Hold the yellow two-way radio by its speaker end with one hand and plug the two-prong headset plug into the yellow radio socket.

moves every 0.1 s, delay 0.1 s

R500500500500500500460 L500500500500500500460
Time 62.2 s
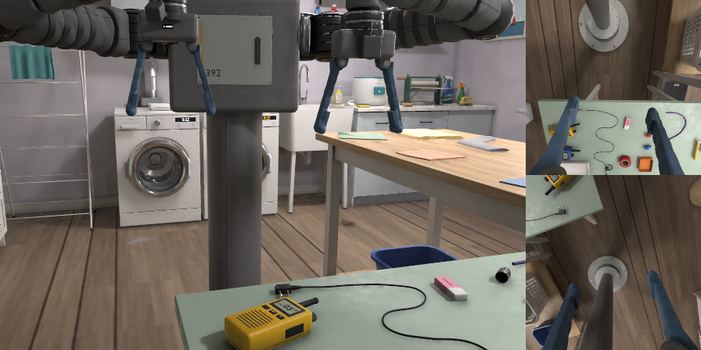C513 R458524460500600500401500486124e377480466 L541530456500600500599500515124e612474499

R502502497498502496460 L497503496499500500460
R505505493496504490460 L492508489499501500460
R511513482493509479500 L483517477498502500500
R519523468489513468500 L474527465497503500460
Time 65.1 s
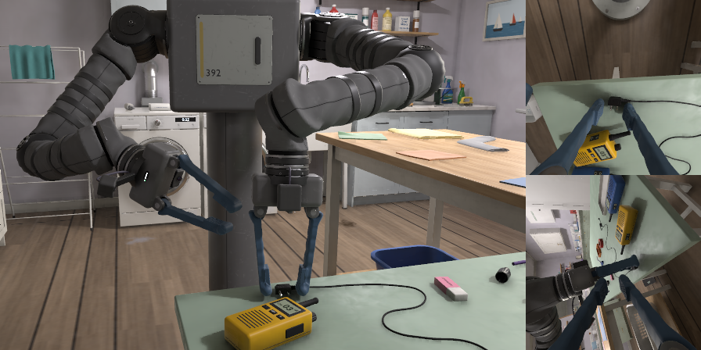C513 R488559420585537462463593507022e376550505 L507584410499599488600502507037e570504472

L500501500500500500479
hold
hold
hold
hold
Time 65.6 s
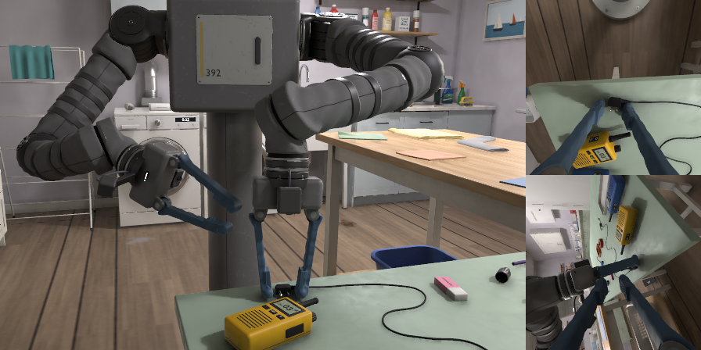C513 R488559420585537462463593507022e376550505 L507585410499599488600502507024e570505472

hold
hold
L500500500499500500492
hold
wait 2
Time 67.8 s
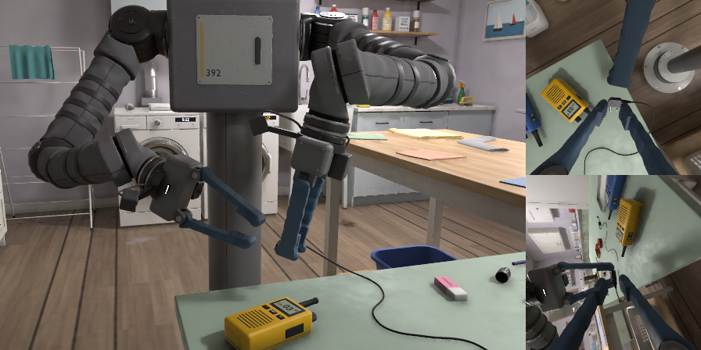C513 R498564416585537463463593507022e385553500 L510569412476597502532506595023e577508476

hold
L500500500500499500500
hold
R500500500
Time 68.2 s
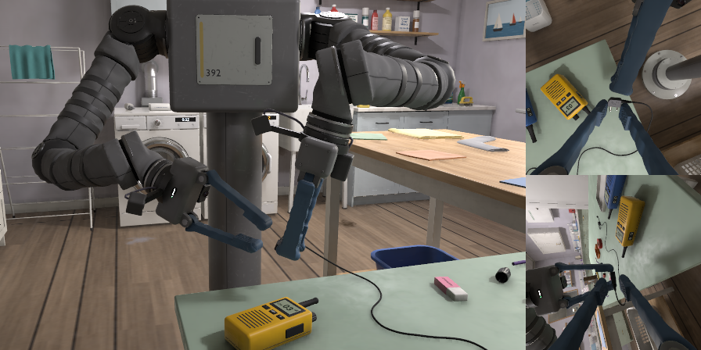C513 R499565415585537462463593507022e387553499 L509569412474597503526504596023e577509476

hold
R502501499500500500496
R507503497501499500500
R512505494
R516507492
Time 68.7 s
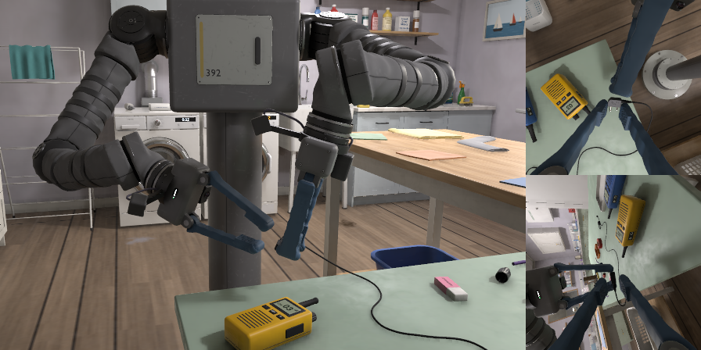C513 R501565415585537463463593507022e387553499 L510569412474597502526504597023e577509476

R516507492
R514506494
R510505496
R505503498501500500500
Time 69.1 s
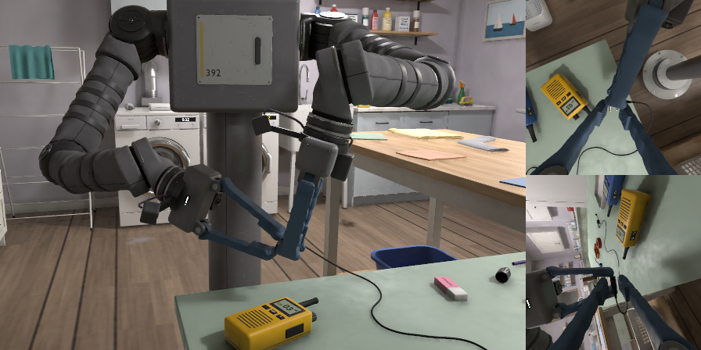C513 R506567413586537464463593507018e392553496 L510569412474597502526504596023e577509476

hold
hold
hold
R501500499500500500482
hold
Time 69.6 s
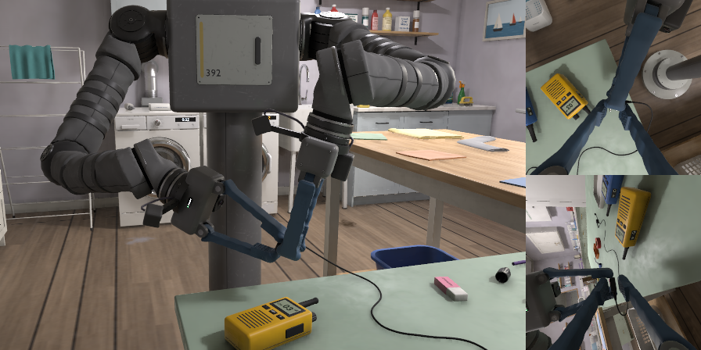C513 R506568412586537464463593508018e393553496 L510569411474597502526505596023e577509476

hold
hold
hold
hold
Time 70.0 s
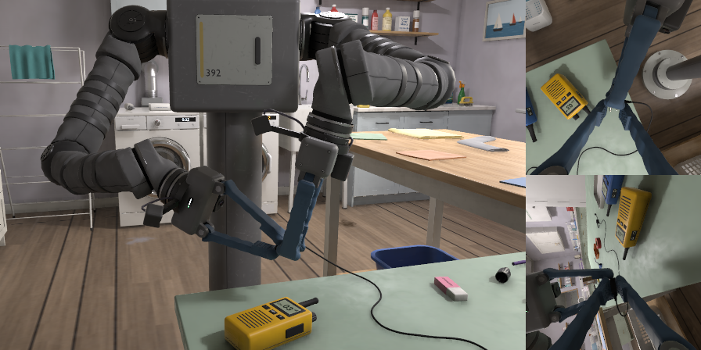C513 R506568412586537464463593508008e393553496 L510569412474597502526505596023e577509476

hold
hold
L500500500500500500523
hold
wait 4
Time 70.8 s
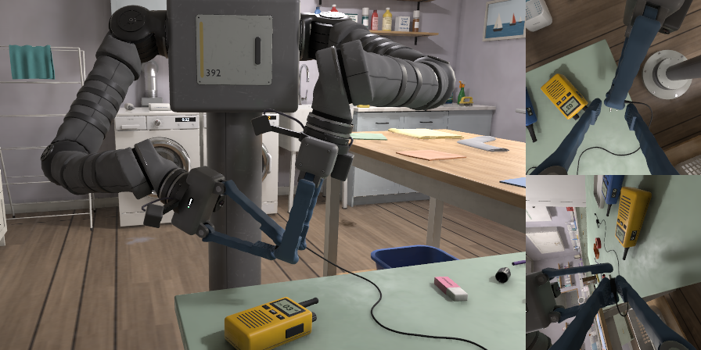C513 R507568412586537464463593508008e394553496 L510569412474597502526505596046e577509476

L502498498500500500530
L506495495500499500500
R497499500 L508490486500494501500
R493498500500501500500 L508486475500487501500
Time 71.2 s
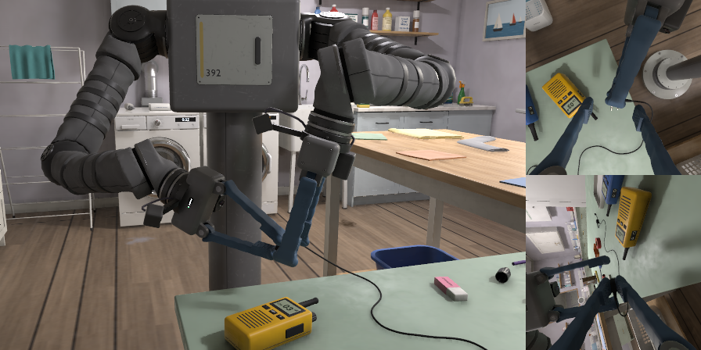C513 R507568412586537464463593508008e394553496 L510568411474597502526505597076e577508476

R484495498500504499500e492504510 L500486463500478503500
R475493496501508497500 L488489453499470504500
R468491492502513494500 L476497447499464505500
R464491488502519491500 L466505444499460506500
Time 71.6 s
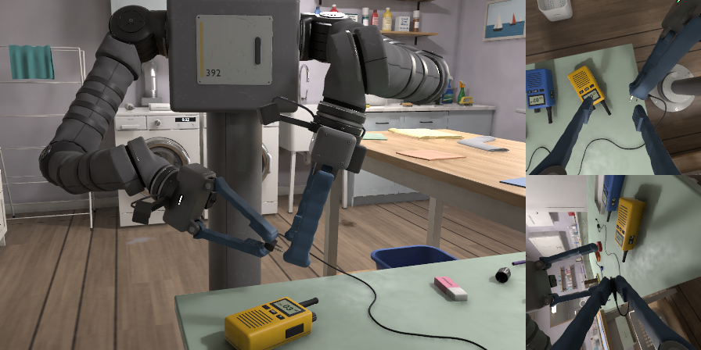C513 R501566411584536460465593511008e391554498 L510564399471596496501505600076e573506474

R465492486502522489500 L463513448500460508500
R471493487502523488500 L464520455500461509500
R478494489502520488500 L472522466500466508500
R486497492501516491500 L480520476499474507500
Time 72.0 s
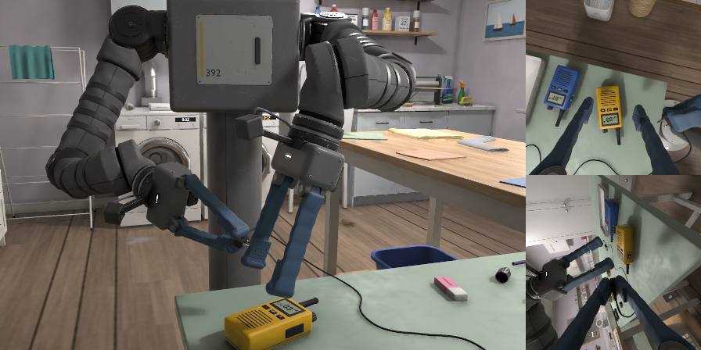C513 R491563407577528443479596520008e390559508 L499568383468593484459502591076e556508470

R491499495501511494500 L488515486499482504500
hold
hold
hold
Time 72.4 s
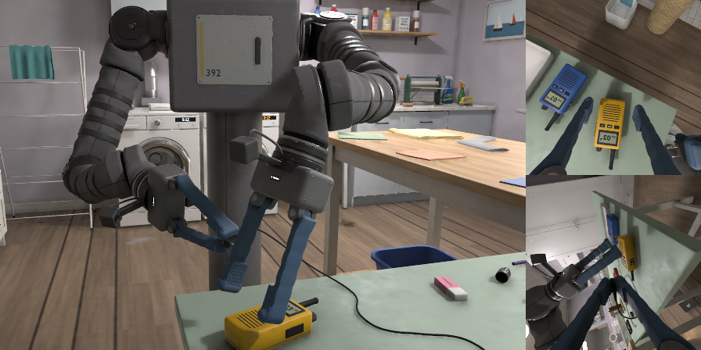C513 R488563406571524434489597523008e395565516 L495572378467592477442500581076e550511470

hold
hold
L500506499499500501500
L500511499
L500519499
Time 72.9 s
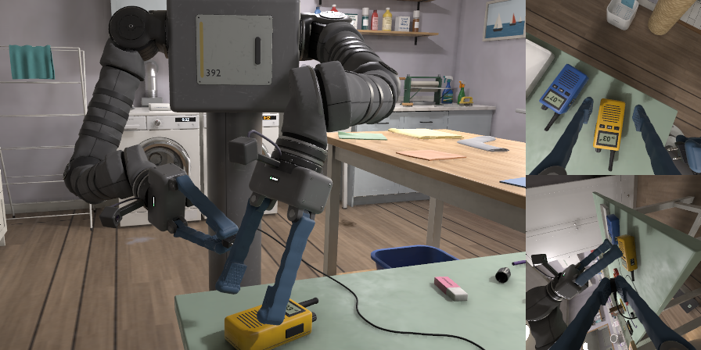C513 R488563405571524434489597523008e396565516 L495573378467592477442500581076e550512470

L499523499
L499522500
L500518500
L500511500
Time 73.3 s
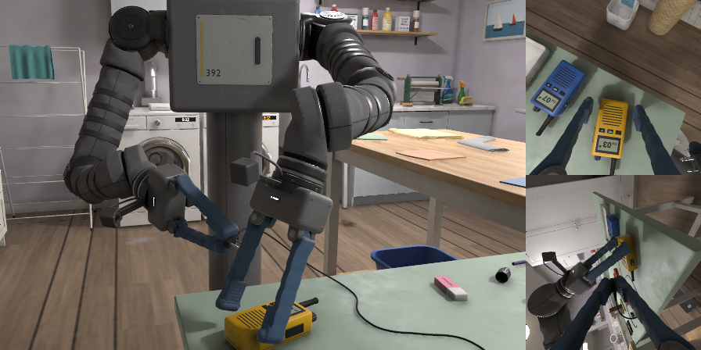C513 R488563405571524434489597523008e396565516 L495578378467591476442500581076e548514471

hold
hold
L500500500499500500460
L500500500500500500460
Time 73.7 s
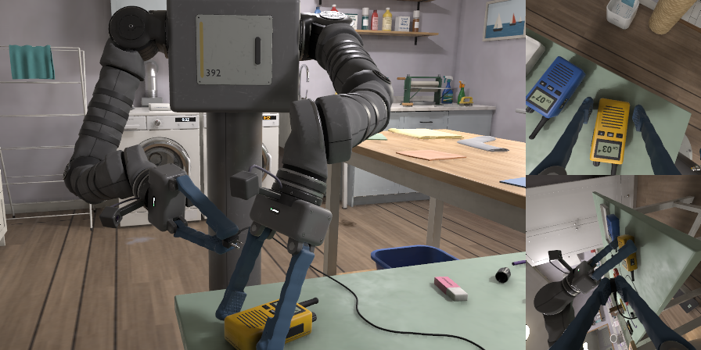C513 R488563405571524434489597523008e396565516 L495582378467591476442500581076e547515471

L500500500500500500460
hold
L500500500500500500460
L500500500500500500490
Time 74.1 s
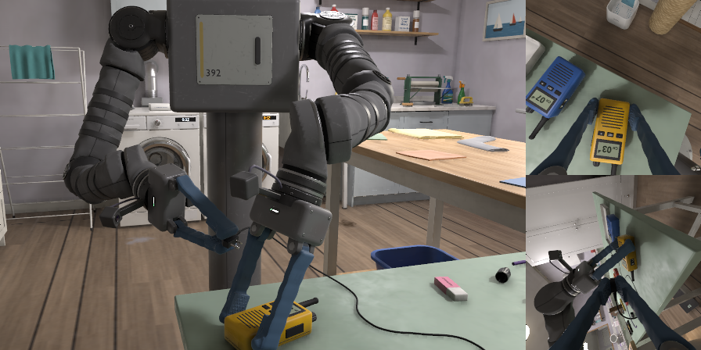C513 R488563405571524434489597523008e396565516 L495582378467591476442500581054e547515471

L500500500500500500490
L500500500500500500490
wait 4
L501492500501499500500e502501500
L503484501502497501500
R503501498 L506471504506491502500
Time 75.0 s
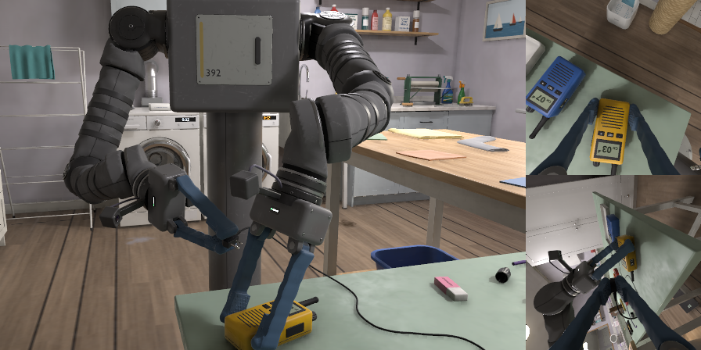C513 R488563405571524434489597523008e396565516 L495581378467591476441500581054e547515471

R506502496 L509463507510484503500
R511503492 L509464511515477503500
R513503490499501499500 L508473514517474503500
R514503490 L504485514516476503500
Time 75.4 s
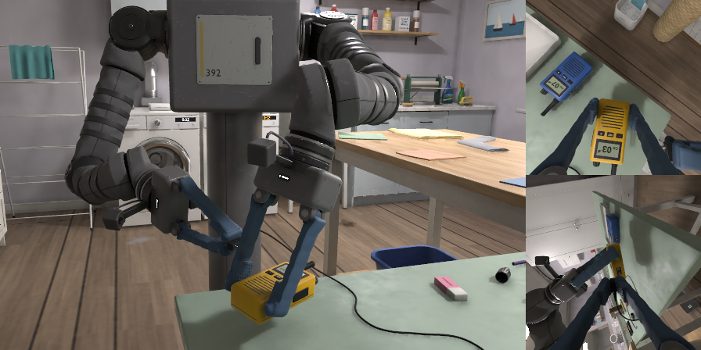C513 R490563404571524434489597522008e397565515 L497571380468592480428490568054e551512470

R512503492 L500495512512482502500
R507502495 L499499508508489501500
hold
hold
